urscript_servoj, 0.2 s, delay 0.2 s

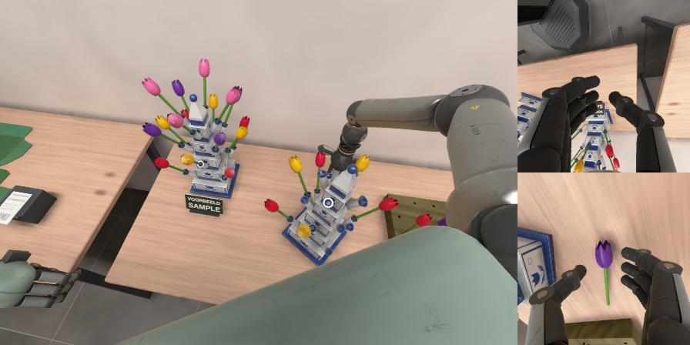R joints 75 51 -118 63 -54 16 155, 490 -463 67, -12 11 -99, 66 -74 -16, 50, tips 0 -35 145, 23 33 146, 0 33 147, -23 33 147. L joints 101 94 -112 131 -69 0 -9, 349 364 275, 10 -25 -96, 71 70 -11, 14, tips 0 16 145, 23 -15 146, 0 -15 147, -23 -15 147. Torso joints 853. Base. Head -19 55. Camera 122 -23 829, 53 -18 -82, -32 -95 0
servoj([1.3022, 0.8930, -2.0592, 1.1053, -0.9424, 0.2780, 2.7004]) # right
rq_move(154) # right
set_thumb([0.000, -0.035, 0.145]) # right
set_index([0.023, 0.033, 0.146]) # right
set_middle([0.000, 0.033, 0.147]) # right
set_ring([-0.023, 0.033, 0.147]) # right
servoj([1.7636, 1.6470, -1.9549, 2.2867, -1.2034, 0.0067, -0.1644]) # left
rq_move(228) # left
set_thumb([0.000, 0.016, 0.145]) # left
set_index([0.023, -0.015, 0.146]) # left
set_middle([0.000, -0.015, 0.147]) # left
set_ring([-0.023, -0.015, 0.147]) # left
set_torso([0.853])
set_base([0.000, 0.000, 0.0000])
set_head([-0.3303, 0.9672])

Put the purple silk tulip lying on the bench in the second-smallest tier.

servoj([1.2083, 0.8432, -2.0414, 1.0168, -0.8758, 0.2921, 2.6949]) # right
set_ring([-0.023, 0.032, 0.147]) # right
rq_move(227) # left
set_thumb([0.000, 0.017, 0.145]) # left
set_middle([0.000, -0.015, 0.146]) # left
